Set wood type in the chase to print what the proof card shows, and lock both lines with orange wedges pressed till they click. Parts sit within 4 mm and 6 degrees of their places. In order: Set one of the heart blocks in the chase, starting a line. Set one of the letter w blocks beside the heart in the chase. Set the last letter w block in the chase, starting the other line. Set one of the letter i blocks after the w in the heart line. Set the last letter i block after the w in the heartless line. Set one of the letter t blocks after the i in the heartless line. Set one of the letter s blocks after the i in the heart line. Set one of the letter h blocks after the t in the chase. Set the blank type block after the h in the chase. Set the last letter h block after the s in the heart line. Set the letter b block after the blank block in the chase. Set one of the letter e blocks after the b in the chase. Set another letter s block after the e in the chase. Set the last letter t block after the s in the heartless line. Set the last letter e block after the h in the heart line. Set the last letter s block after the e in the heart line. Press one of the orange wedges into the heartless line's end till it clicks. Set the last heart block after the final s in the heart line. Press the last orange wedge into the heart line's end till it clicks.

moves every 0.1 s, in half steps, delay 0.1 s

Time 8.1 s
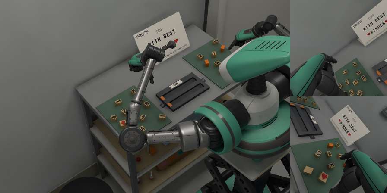C550 R606850609499600501408499539072t515488623i515606624m506543575r490541566l479539560e691840559 L486811537500600500560500420072t515512623i515394624m506457575r490460567l478461560e476804446

Re500498502
hold
hold
hold
R500524500t500504501i500496501 L488518497500496500500t500496501i500504501
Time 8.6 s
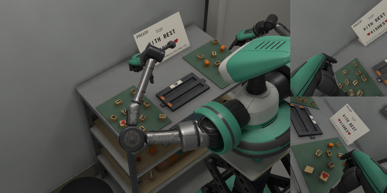C550 R606850609500600500408500539072t515488623i515606624m506543575r490541566l479539560e691840559 L486811537500600500560500420072t515512623i515394624m506457575r490460567l478461560e476805446

R500550500t500510502i500491502 L473540493500488500500t500490502i500509502
R502564500498500498500t500511501i500488501 L449572486500480500500t500489501i500512501
R502554500t500513500i500487500 L432592480500472500500t500487500i500513500
R500534500t500510500i500489500 L422608477500470500500t500490500i500511500
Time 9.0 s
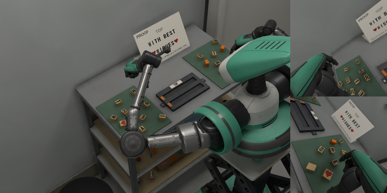C550 R607862609501600499408501539048t515503625i515589625m506543575r490541566l479539560e691844555 L476826534501600500572499430049t515497625i515411625m506457575r490460567l478461560e477808439

Rt500511500i500488500 L422608477500468500500t500489500i500512500
Rt500512500i500489500 L422610479500468502500t500488500i500511500
Rt500504500i500496500m500500499 L422608479500468502500t500496500i500504500m500500499r500500499
Rt500499500i500499500 L422606479500470502500t500501500i500501500
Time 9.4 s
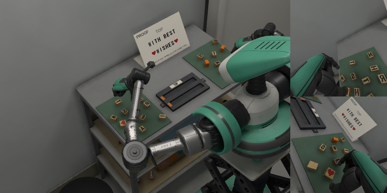C550 R607862609501600499408501539033t515513625i515579625m506543575r490541566l479539560e691844554 L462846530501600500583499445033t515487625i515421625m506457575r490460566l478461560e479812431

Rt500502500i500499500 L426600479500470502500t500498500i500501500
L444578483502476502500
Rt500504500 L463552490502484502500t500496500e500500500
Rt500504500i500495500 L482524496t500497500i500505500e500498500
